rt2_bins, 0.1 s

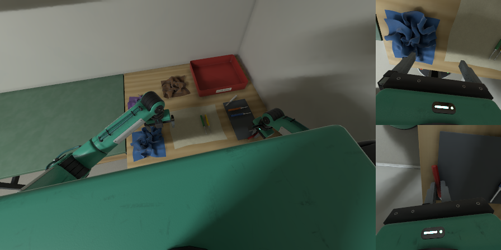R 377 -483 22, 0 0 -100, 97 26 0, 12. L 478 45 150, -1 0 -100, 0 -100 0, 110. Base. Head -12 62. Camera 117 -16 832, 45 -10 -89, -21 -98 0

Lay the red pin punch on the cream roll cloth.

0 129 129 131 128 128 128 235 128 128 128 128 128 128 0 128 128 128 128 128
